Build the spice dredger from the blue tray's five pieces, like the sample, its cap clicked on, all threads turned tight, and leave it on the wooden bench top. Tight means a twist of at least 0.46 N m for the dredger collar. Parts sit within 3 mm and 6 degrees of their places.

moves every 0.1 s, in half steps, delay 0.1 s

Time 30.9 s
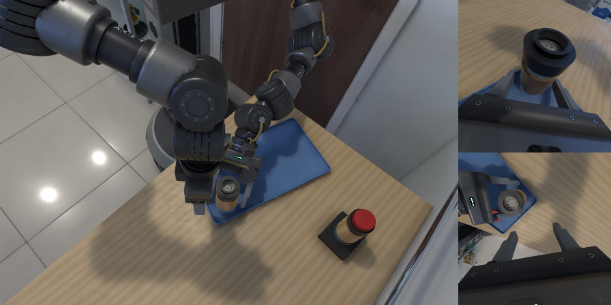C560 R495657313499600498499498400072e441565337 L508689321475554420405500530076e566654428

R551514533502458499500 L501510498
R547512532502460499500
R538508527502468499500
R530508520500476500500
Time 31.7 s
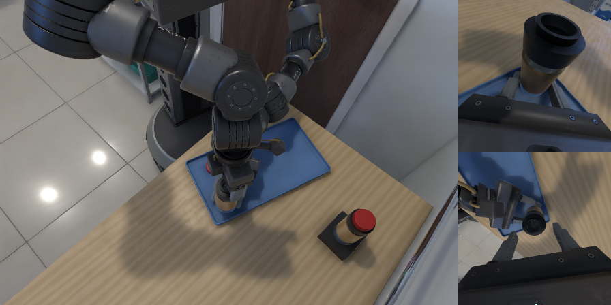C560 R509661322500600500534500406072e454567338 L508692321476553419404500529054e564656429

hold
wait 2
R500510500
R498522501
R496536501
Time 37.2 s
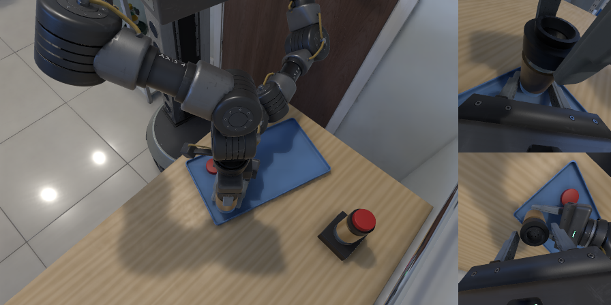C560 R508670322500600500479500598066e454575336 L508692320476553419404500528054e564656429

R502498501500378500500
R499500502500378500500e496502499
R500500500500378500500
R500500500500376500500e498502499
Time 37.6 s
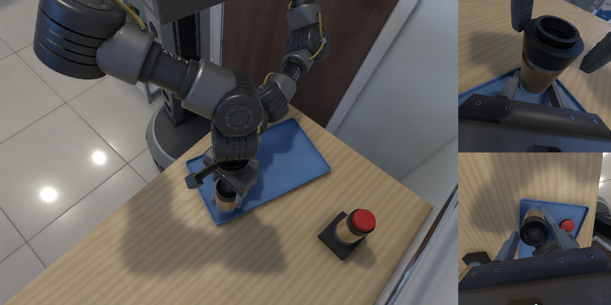C560 R508670322500600500420500560066e454574336 L508692320476553419404500528054e564656429

R500500500500378500500
R500500500500378500500e496502499
R500500500500378500500e496502499
R500500500500378500500
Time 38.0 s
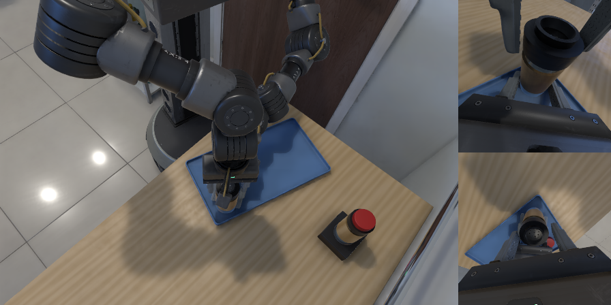C560 R508670322500600500401500483066e455573336 L508691320476553419404500528054e564656429

R500500500500378500500e498500499
R502498501500378500500
R500500500500378500500e497508497
R500500500500376500500
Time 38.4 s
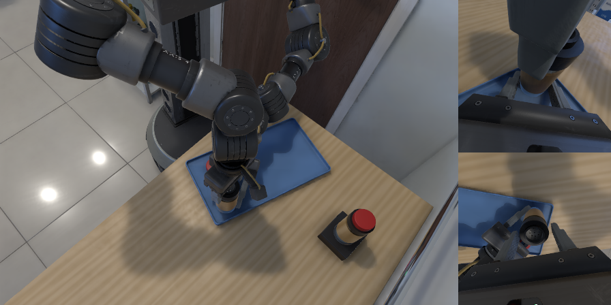C560 R508670322500600500453500412066e455574336 L508691320476553419404500528054e564656429

R498500499500378500500e494504498
R500498500500378500500
R499500502500382500472e499508498
R501500502500400500500
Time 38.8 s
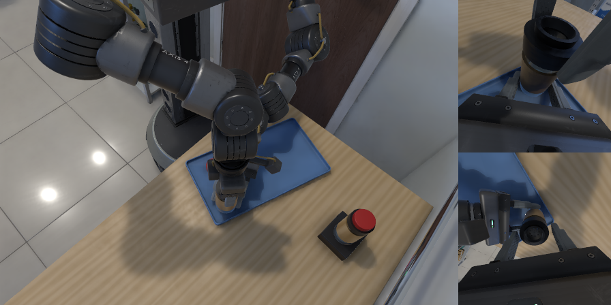C560 R508670322500600500532500405066e454574336 L508692320476553419404500528054e564656429

R500500500500428500500
R500500500502480501500
R500500500502530501500
R499500502500578500500
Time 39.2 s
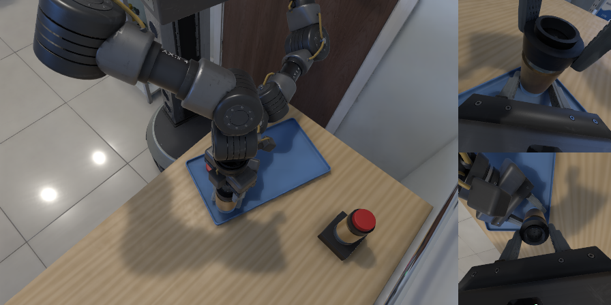C560 R508670322500600500565500424054e454574336 L508692320476553419404500528054e564656429

R499500502500606500500
R500500500500618500500
R500500500500620500500
R500500500500622500500
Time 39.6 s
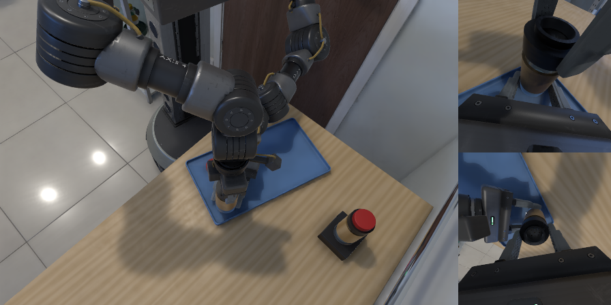C560 R508670322500600500509500400053e453578335 L508692320476553419404500528054e564656429

R500500500500624500500e499510498
R500500500500622500500e500500500
R500500500500622500500e500500500
R500500500498622499500e500500500
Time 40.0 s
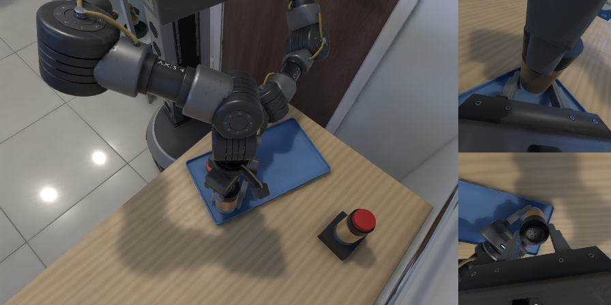C560 R508671322500600501427500431053e452580334 L508691320476553419404500528054e564656429

R500500500498624499500
R500500500500622500500e502498501
R500500500500622500500e502498501
R500500500499622502500e502498501
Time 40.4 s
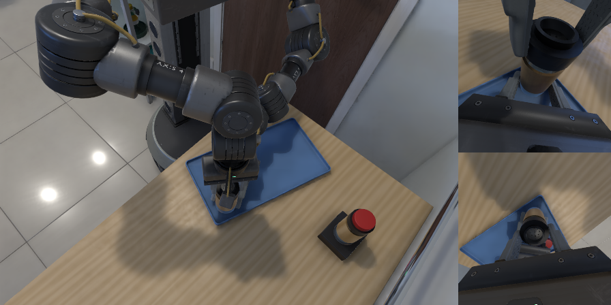C560 R508671322500600500400500495053e452581334 L508691320476553419404500528054e564656429

R498500499499624502500e502498501
R498500499500624500500
R498500499500624500500e499492502
R498500499499624502500
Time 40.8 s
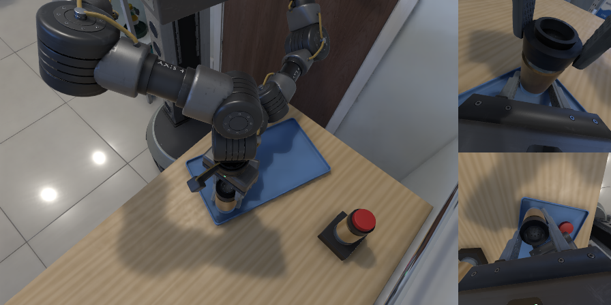C560 R508671322501600500435500576053e452581334 L508691320476553419404500529054e564656429

R498500499499622502500e508496502
R500500500499622502500e502500501
R498500499499622502500
R498500499499622502500e502498501
